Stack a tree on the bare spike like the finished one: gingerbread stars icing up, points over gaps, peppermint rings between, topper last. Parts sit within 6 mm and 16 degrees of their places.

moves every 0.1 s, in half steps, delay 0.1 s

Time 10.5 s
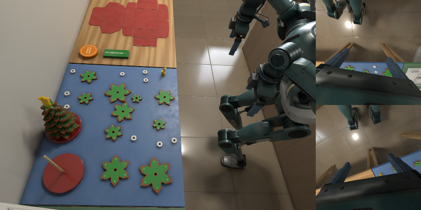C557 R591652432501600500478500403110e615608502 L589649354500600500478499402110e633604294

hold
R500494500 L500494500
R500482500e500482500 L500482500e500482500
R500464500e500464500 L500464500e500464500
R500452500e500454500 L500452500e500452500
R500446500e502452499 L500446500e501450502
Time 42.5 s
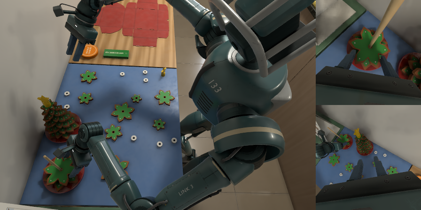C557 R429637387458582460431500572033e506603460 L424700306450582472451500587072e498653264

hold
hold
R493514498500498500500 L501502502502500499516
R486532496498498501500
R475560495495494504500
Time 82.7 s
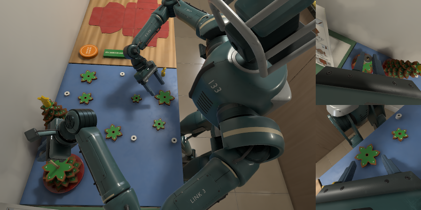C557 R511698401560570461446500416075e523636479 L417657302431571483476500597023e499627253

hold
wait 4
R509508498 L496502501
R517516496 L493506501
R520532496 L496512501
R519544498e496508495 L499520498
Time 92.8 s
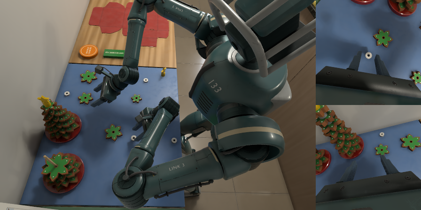C557 R440687381429570504506501600069e493607440 L484698340444582486476500597039e489643279

R471524628502564499500e505518522
R461526623502560499500e503520516
R457528611500552500500e500528513 L500500500
R455528597500542500500e500544516
R463528575500532500500e499546511
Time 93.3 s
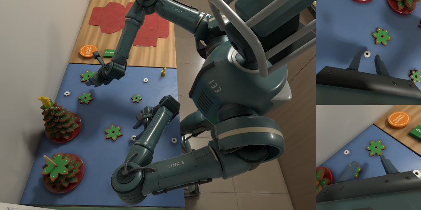C557 R431693413442571540556500583069e494613445 L485698341444582486476500597039e488642281

R474524550500522500500e497536503
R485518526500512500500e496518495
Re497510497
R498502501
hold
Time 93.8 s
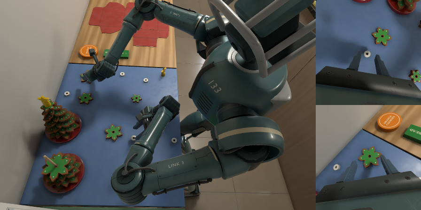C557 R426698422448571548568500574069e493621447 L485698341444582486476500597039e488642281

hold
L493508498e499492498
L485516494e497482497
L479532494e499488498
L482544494e501502502
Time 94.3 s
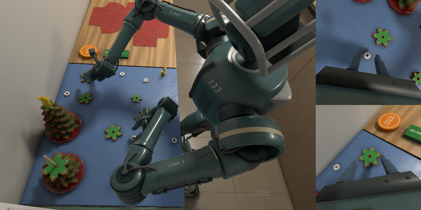C557 R426698422448571547568500574069e494621447 L482702340444582486476500597039e487640281

L490538498
L497524500
L498512501
L500508500500500500477
L500506500
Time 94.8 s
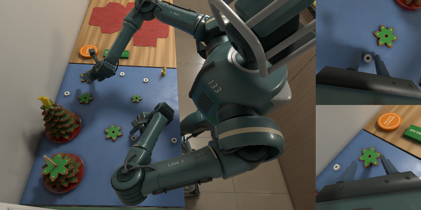C557 R426698422448571547568500574069e494621447 L481708340444582486476500597033e488642281

hold
hold
hold
L499484498
L493464495500500500493
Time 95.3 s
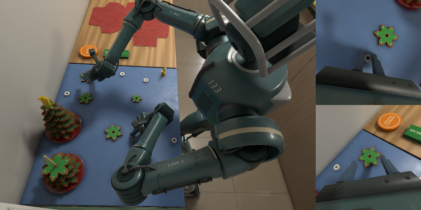C557 R426698422448571547568500574069e494621447 L481708340444582486476500597022e488642281

L480438485500500500504
L466420474
L451410463e513430443
L439406454497500500500
L427408449
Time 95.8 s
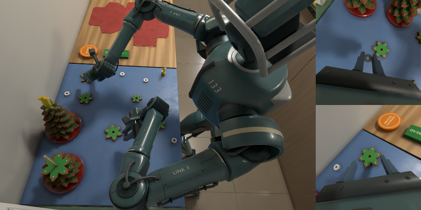C557 R426698422448571547568500574069e494621447 L473689334444582487476499597022e489631272

L421416446
L417422444
L412426443
L406432443
L403438442498500501500e524472472
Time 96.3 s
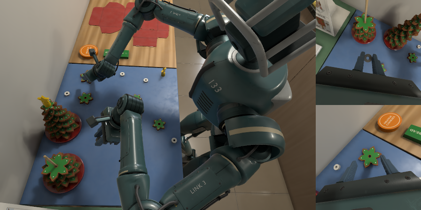C557 R426698422448571547568500574069e494621447 L449666318445582487476500597022e499616254

L402448444
L399458446
L398474452
L407486460
L433498475
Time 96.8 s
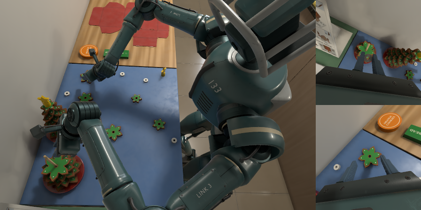C557 R426698422448571547568500574069e494621447 L425656305445582487476500597022e500613253

L459504488
L479506497
L487504497
hold
L497502500
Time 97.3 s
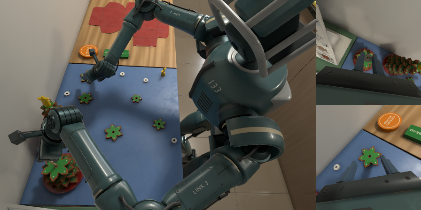C557 R426698422448571547568500574069e494621447 L417657302444582486476500597022e498615255

hold
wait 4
R495510507 L501502502
R492520512 L501506504
R493538514 L500514503
R493548511 L500522503
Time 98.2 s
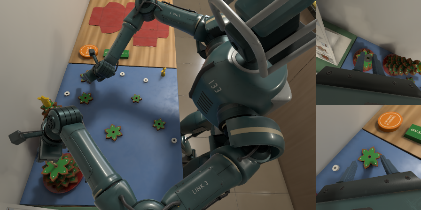C557 R424701423448571547568500574069e493623447 L417658302444582486476500597022e498615256

R497542505 L500528500
R498526501 L500534500
R500514500 L500548500e497512503
R500508500500500500474e496500493 L501568502
R500504500 L501580502
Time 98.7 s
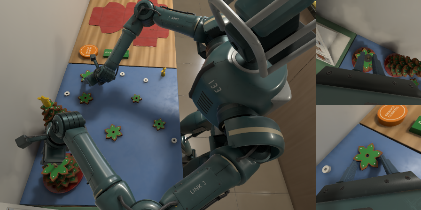C557 R424709425448571547568500574069e493628445 L416668302444582486476500597022e497619256

R499502498 L501582502
L503564500
L501540502
L501520502
L500512503
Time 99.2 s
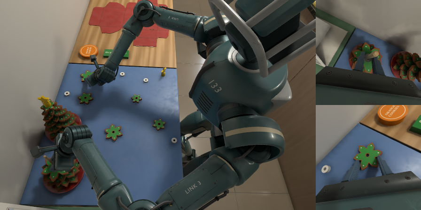C557 R424709424448571548568500574051e492627445 L417683302444582486476500597022e496625256

L501506502
R500502500500500500490
hold
hold
hold
hold
L500500500500500500500
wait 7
L500500500500500500514
hold
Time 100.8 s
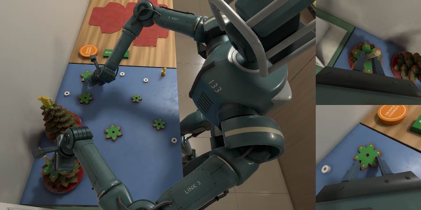C557 R424709424448571548568500574051e492627445 L416684302444581486476500597022e496626256

hold
hold
hold
hold
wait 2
R500500500 L503500500
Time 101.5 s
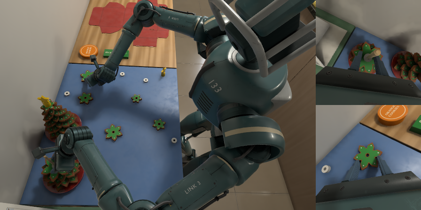C557 R424709424448571548568500574051e492627445 L417684302444581486476500597036e496626256

R503486497 L515494506500500497500
R508466488 L535488510500504497500
R516440469500496500500 L563484520501516502500
R526426447500488500500 L588488525499532506500
R533420424500480500500 L605496533501552507500
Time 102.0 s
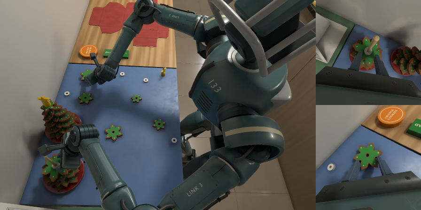C557 R426701420447571546566500575051e493621446 L426682306443581491483500599036e501625250

R536424408500474500500e500448487 L610502536501568507503e565498431
R532428398500468500500e498448478 L607508536501574507500e570500434
R530432392502464499500e496452470 L602510535502576509500e570504440
R528436389502462499500 L598516533504576507500e570506447
R522438386500462500500 L594516532505576506500
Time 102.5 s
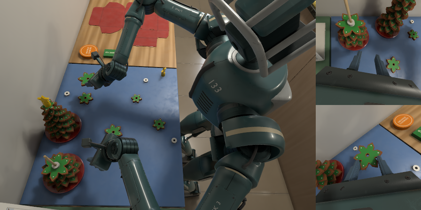C557 R435681395436571530543500590051e493608440 L454683315442577528544501590039e519625234

R517444385500460500500 L590516527505576503500
R509448386500460500500 L586516525507574505500
R505452392500462500500e496476457 L577514524508568504500
R501454398498464501500e497476459 L573514523507562502500
R497456399498464501500e497482459 L570514522507562502500
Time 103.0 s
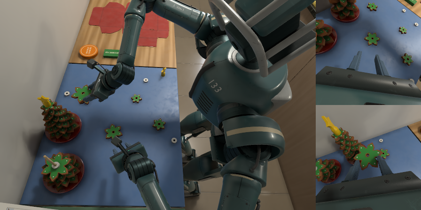C557 R439667365430571507509499600051e491601430 L476687322468572562589500546039e530625228

R491458395500464500500e496488454 L573514523508564501500e504520499
R488460391500462500500e495494450 L578516522510566500500
R481460383500462500500e494498443 L587516524510570500500
R473462380498462501500e494506433 L593518527510576500500
R466468377498464501500 L599520529512576498500
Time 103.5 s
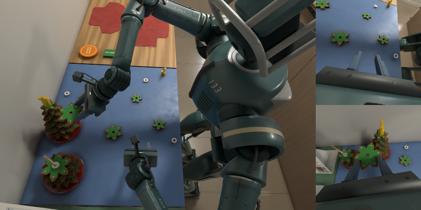C557 R435656336432571483475499597051e490600415 L497691329510567574599500487039e527630229

R460478383500466500500 L601522528510574497500
R456494394500472500500 L600522527507568496500
R460510417498478501500 L590520524506556498500
R474520449498486501500 L571516520505540496500
R488522479498494501500 L547510513503526497500e471510524
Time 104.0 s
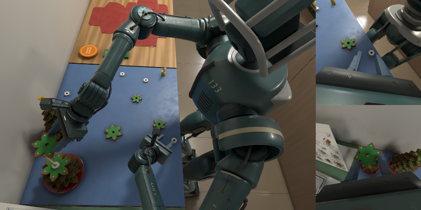C557 R426653310438571467452500588051e490607398 L520696335550561561577500437039e516636237

R494518492498498501500 L524506507
R495512497500498500500
R497506500
hold
hold
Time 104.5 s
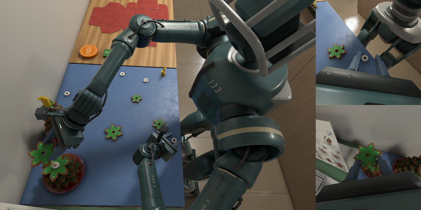C557 R424657307439571464449500586051e489611394 L526698337557560556570500428039e512638240

hold
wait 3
R496504498498500504500 L504506507
R493510495497500505500 L506516513
R495518497498500504500 L507532515
R496522498 L506542513
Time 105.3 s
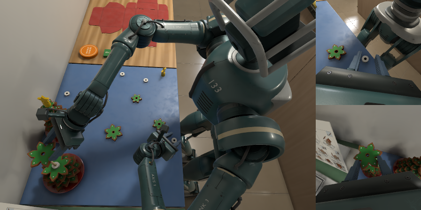C557 R424658307438569463449500586051e489612394 L527700339557560556570500428039e511639241

R500526500 L505538509
R500530500 L501524504
R500544500 L500512500
R500562500 L500506500500500500477
R502574499 L500504500
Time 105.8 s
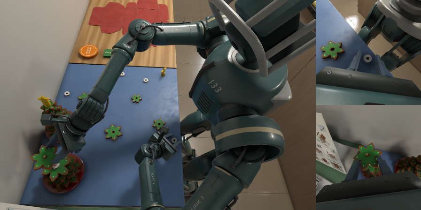C557 R423668307437569463449500586051e489618394 L528707340557560556570500428039e510644244

R502574499 L500504500
R502556499498498501500
R500536500 L500502500
R500518500500500500500
R500512500 L500502500500500500492
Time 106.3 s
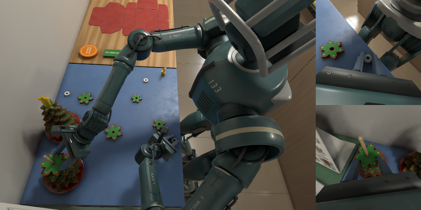C557 R423682307437568462449500586051e489625393 L527708341557560556570500428023e510644244

hold
hold
hold
hold
hold
R500500500500500500516
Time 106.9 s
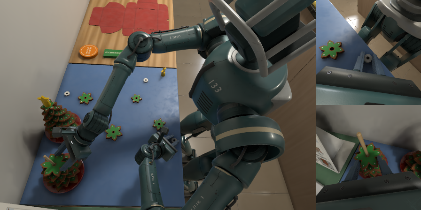C557 R423683306437568463449500586051e489625392 L527708341557560556570500428023e510644244

hold
hold
hold
R505494503e499488506
R515484511e496476517
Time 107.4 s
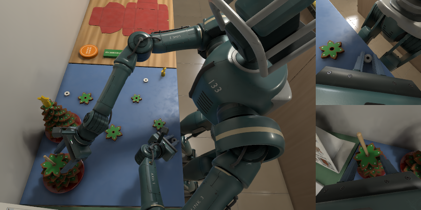C557 R423683306437568463449500586067e489625392 L527708341557560556570500428023e510644244

R527474530500502500500e492464540
R541466549500508500500e490458557
R550466573500516500493e493450570 L497494500
R555474595499524498500 L493478498
R552488610500530497491 L475456492500496500500
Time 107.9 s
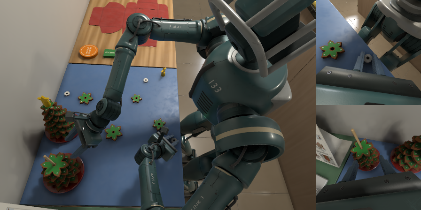C557 R433676319434568468456500590060e487616404 L527707340557560556570500428023e510644244

R549498615500536497500 L450440484500486500500
R544506619500540497492e505482566 L426432476499470498500e534452459
R541512622502542499500e508484560 L408430470499456498500
R536518626502544499496e509494558 L392432467500444500500
R536524626500546497500e509504558 L388436465500436500500
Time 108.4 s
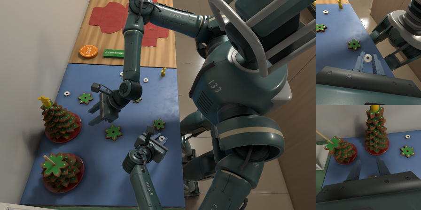C557 R446677354428569494492500600040e488610426 L507688334538560570588500453023e520632233

R534526625500546497500e510508556 L384440463498430501500
R532530627502546499500e512514555 L384444463498428501500
R529532626502548499500e513516554 L383448465500426500500
R529534626502548499500e516518557 L383450462500424500500
R529534624499544498500e521520560 L386454462498426501500
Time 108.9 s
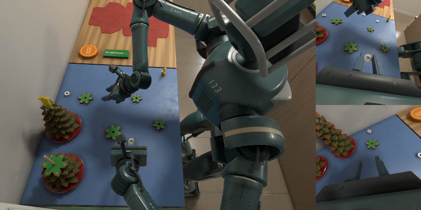C557 R453683383431570520529500596040e491612438 L479675325492560579599500510023e531626227

R528534619499540498500e525518562 L390458464498428501500
R526534613502538499500e526518556 L394460466498432501500
R523534606502534499500e528518552 L395462464498434501500
R520532600502530499500 L395464464498436501500e467488514
R519530596500526500500 L386464462501436502500
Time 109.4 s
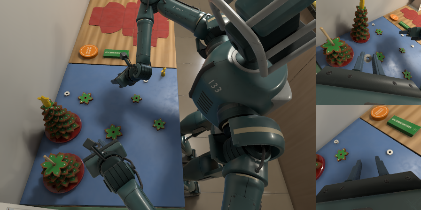C557 R460692413443570542559500581040e498617454 L451663315447561560575500566023e531620228

R519528588500522500500 L378466459501436502500
R515522571500518500500 L382468460498442501500
R511518554502512499500 L395476464498452501500
R506510529502506499500 L426490473498466501500
L455502483498480501500
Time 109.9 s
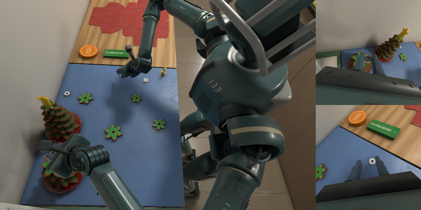C557 R464698431450570551571500570040e506621466 L423655304425560528534499594023e517618236

R501500502 L477504491498490501500e485496513
L486506496
L494502499500498500500
hold
hold
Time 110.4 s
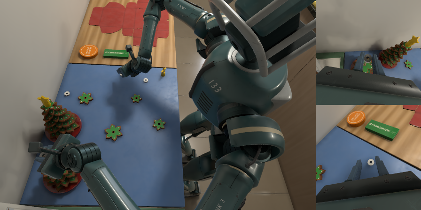C557 R464698432451571551572500570040e507621467 L418656303423560522527500596023e513617239

L500502500
hold
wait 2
L494502502
L489506506
L491512505
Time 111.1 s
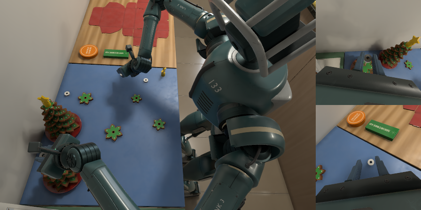C557 R464698432451570551572500570040e507621467 L417656303423560522527500596023e513618239

L497518503
L500524500
L500530500
L501542502
L501556502
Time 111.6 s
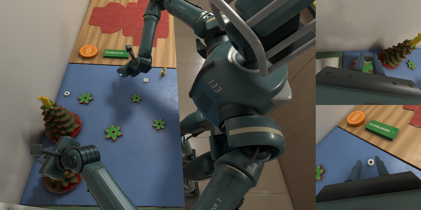C557 R464698432451571551572500570040e507621467 L416662303423560522527500596023e511620240

L500566500e494524502
L501566502e494524505
L501550502
L501532502
L501516502
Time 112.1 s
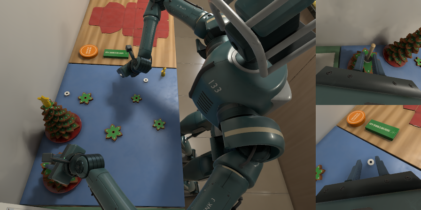C557 R464698432451570551572500570040e507621467 L416678303423560522527500596023e510627241

R500500500 L501510502
hold
L500504500
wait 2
L500504500500500497513
hold
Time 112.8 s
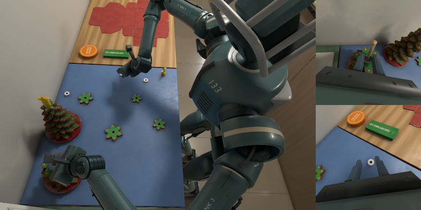C557 R464698432451570551572500570040e507621467 L416679303423560522527500596023e510628241

hold
hold
L506492498
L516482497
L536470496500498500506
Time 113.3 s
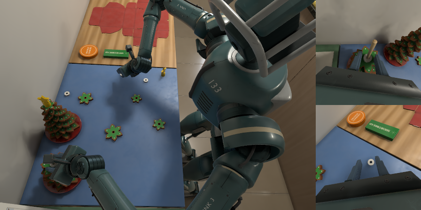C557 R464698432451571551572500570040e507621467 L417678303423561522527500596036e511627240

L558460501499496498500
L578466519498490494530e520482486
L591486544498482488500e494486505
Re499494498 L590508565499474486540e459496532
L582530577497472484539
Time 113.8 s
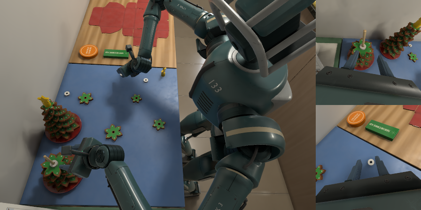C557 R464698432451570551572500570040e507621467 L433672307425564516520500598059e514624237

L572544584498470481532
L567556587499470480500
L560560588500470482500e424534609
L554564588502470483500e435536616
L549564584503474485500
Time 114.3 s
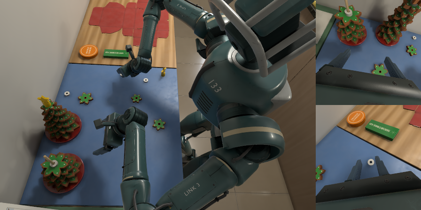C557 R464698432451571551572500570040e507620466 L452683329434575496493500600100e495630258

L544560578501478486500
L533548561502484490500
L523534543502490493500
L512520524
L506508511
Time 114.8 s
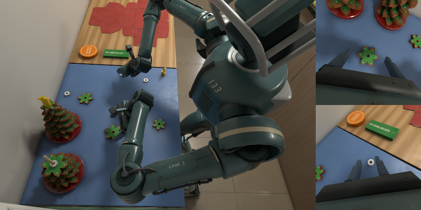C557 R464698432451571551572500570040e507620466 L462698347445582486475500597100e487641283

hold
L500500500500500500500
hold
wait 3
L492506496
L484516493500498500500
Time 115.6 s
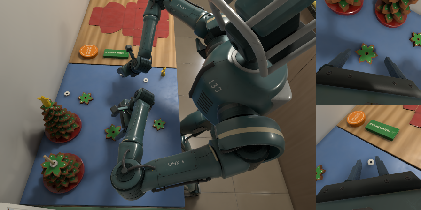C557 R464698432451571551572500570040e507620466 L461699348445582486475500597100e487641283

L480532491500496500500
L481542492500496500500
L488538495
L496526498
L500514500
